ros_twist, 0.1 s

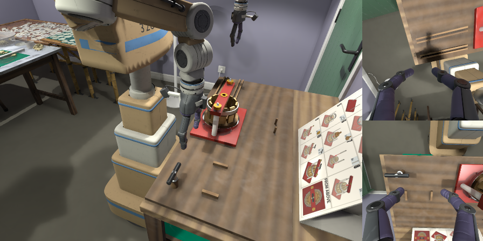R 378 -334 979, 0 0 -100, 2 100 0, 79, tips 0 -48 146, 0 47 147. L 364 334 1049, 0 -1 -100, -18 -98 1, 38, tips 0 28 146, 0 -27 146. Base. Camera 537 -786 1394, -31 73 -61, 92 38 0

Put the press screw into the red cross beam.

right_twist: {linear: {x: -0.030, y: -0.148, z: -0.063}, angular: {x: 0.02, y: 0.01, z: 0.05}}
right_gripper: {position: 0.084}
right_thumb: {thumb_x: 0.000, thumb_y: 0.000, thumb_z: 0.000}
right_index: {index_x: 0.000, index_y: 0.000, index_z: 0.000}
left_twist: {linear: {x: 0.001, y: -0.004, z: 0.001}, angular: {x: 0.00, y: 0.00, z: 0.00}}
left_gripper: {position: 0.037}
left_thumb: {thumb_x: 0.000, thumb_y: 0.000, thumb_z: 0.000}
left_index: {index_x: 0.000, index_y: 0.000, index_z: 0.000}
cmd_vel: {linear: {x: 0.000, y: 0.000}, angular: {z: 0.00}}
